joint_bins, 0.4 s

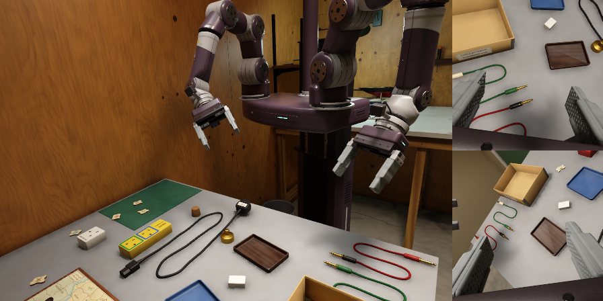R joints -16 2 61 90 -83 -49 -122, 399 82 301, 16 82 -55, 83 -41 -37, 85. L joints 83 22 33 127 89 43 -2, 237 397 226, 67 -11 -73, -15 -99 1, 94. Torso joints 830. Base. Camera 779 734 504, -49 -81 -31, -84 54 -9

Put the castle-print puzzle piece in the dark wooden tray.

136 152 100 129 90 166 184 220 128 128 128 128 128 128 128 255 128 128 128 128
